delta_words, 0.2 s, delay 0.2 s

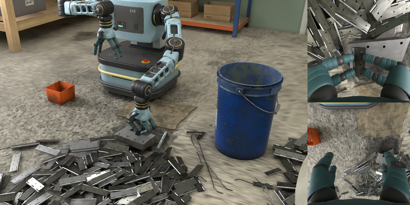R -228 543 1579, 0 100 0, 87 0 -49, 112, tips 19 -66 131, 19 66 131, -19 66 131, -19 -66 131. L -54 816 1277, -1 100 -1, -77 0 63, 16, tips 19 15 109, 19 -16 109, -19 -16 108, -19 16 108. Camera 909, 0 46 89, 100 0 0

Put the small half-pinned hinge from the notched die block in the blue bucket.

L up 13 tipaway 0 close 15t500495497i500507496m500507496r500493496
